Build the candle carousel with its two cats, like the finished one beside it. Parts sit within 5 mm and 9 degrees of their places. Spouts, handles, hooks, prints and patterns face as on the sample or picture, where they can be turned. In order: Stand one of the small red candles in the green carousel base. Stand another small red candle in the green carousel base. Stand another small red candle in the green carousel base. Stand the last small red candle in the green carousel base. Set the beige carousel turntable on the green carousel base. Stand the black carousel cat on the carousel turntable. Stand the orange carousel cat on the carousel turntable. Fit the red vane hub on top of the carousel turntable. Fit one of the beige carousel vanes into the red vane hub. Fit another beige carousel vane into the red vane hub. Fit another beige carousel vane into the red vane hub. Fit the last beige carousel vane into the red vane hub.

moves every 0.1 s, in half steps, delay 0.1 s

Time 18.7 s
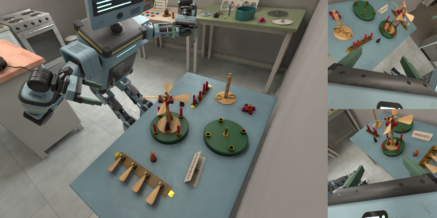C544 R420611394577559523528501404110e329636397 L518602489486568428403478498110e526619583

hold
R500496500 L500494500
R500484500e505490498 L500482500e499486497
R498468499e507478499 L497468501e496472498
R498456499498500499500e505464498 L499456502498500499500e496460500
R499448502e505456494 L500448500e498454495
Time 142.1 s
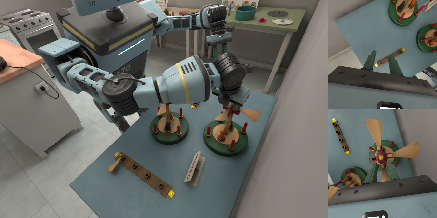C544 R552620370524593526573500432028e462577347 L562619453509591460403500477036e542597545

R493464496
R473450491
R450448488501498498500
R425470483
R405500482502498501500
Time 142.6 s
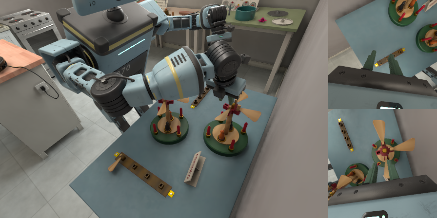C544 R544609368525593526574499432028e457573342 L562619453509591459403500478036e542597545

R397514482502496501500
R396516484503496499500
R396518484
R396518484502498501500
R396518484502496501500e402508463
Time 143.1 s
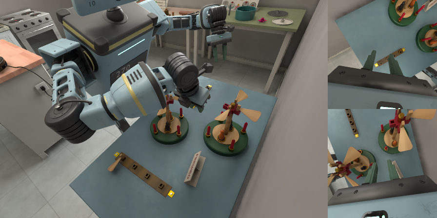C544 R516612363525593528575499434028e433577324 L562619453509591459403500478036e542597545

R396516484502496501500
R396514484503496499500
R396516484
R397522485502498501500
R400528484502496501500
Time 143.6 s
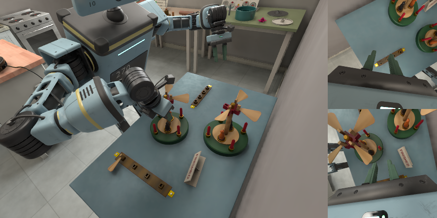C544 R487617359526592529577499436028e404579317 L562619453509591459403500478036e542597545

R403538483
R405546484502496501500
R408554486503496499500
R414560487
R419566487500498500500
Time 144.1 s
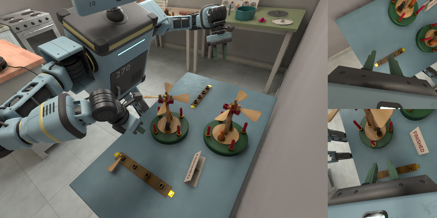C544 R461629355526591532579499438028e374583320 L562619453509591459403500478036e542597545

R422570486502496501500
R423572487
R425572488500498500500
R433572490500498500500
R447570493500498500500
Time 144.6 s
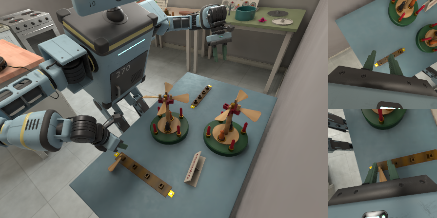C544 R440648351525591533580500440028e352581330 L562619453509591460403500478036e542597545

R468556497500498500500
R487540500
R497522501
hold
R500502500
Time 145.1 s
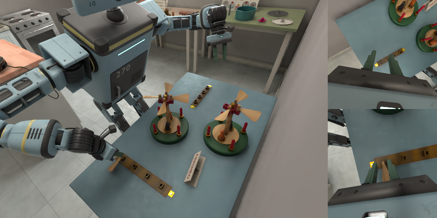C544 R434660351525591534581500441028e349580332 L562619453509591460403500477036e542597545

hold
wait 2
R504516502
R507530504
R506532505502498501500
R503526504
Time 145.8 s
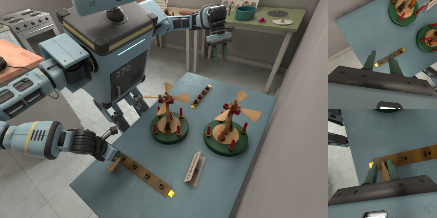C544 R435662351525591534581500441028e350582331 L562619453509591460403500477036e542597545

R501516503500500500500
hold
hold
hold
hold
R500500500500500500472
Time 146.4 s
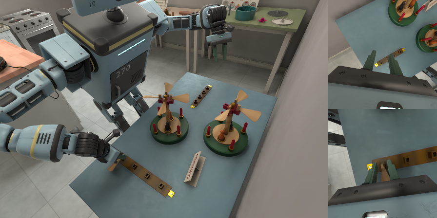C544 R435667352525591534581500441028e352583330 L562619453509591460403500478036e542597545

hold
hold
hold
hold
hold
R500484500
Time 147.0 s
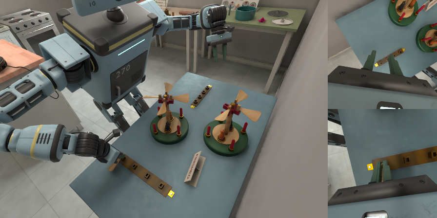C544 R435667352525591534581500441006e352583330 L562619453509591460403500477036e542597545

R501466498
R510452498500504500500
R522444498500510500500
R546440495500520500500
R573438491500528500500
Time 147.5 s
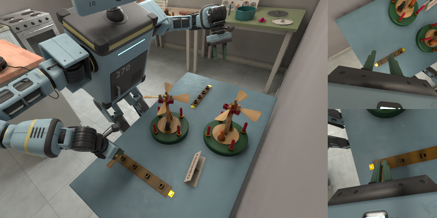C544 R437657352526591533579500438006e350581331 L562619453509591460403500477036e542597545

R587442489500534500500
R591446486500536500500e565512466
R590448488500536500500e571506467
R590448488497536501500e577504468
R590450493499538502500e583502471
